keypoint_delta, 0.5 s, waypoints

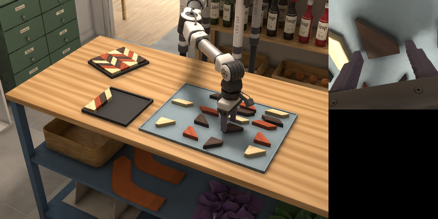R 219 969 1316, 0 100 0, -56 0 -83, 64. Base. Camera 1009, -1 56 83, 100 2 0

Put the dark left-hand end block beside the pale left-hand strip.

R501505500485501479514501522 B500500500
